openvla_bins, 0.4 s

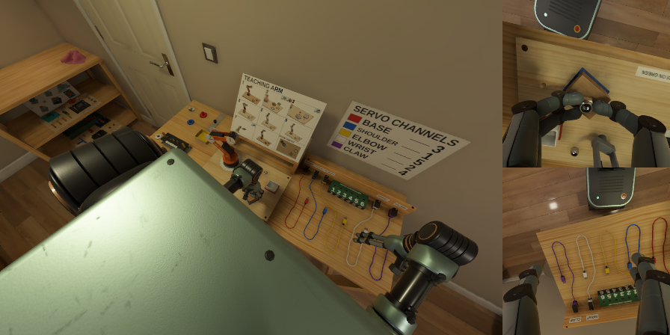R 431 288 594, 0 52 86, -75 -57 34, 126, tips 0 -75 146, 12 74 147, -12 74 147. L -1 131 887, 0 51 86, -92 -33 20, 13, tips 0 17 129, 12 -12 130, -12 -13 131. Base. Camera 879, 0 -51 -86

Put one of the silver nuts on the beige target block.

128 128 128 128 128 128 255 128 128 128 128 128 128 128 128 128 128 132 135 128 128 126 0 128 128 128 128 128 128 128 128 128 128 128 128
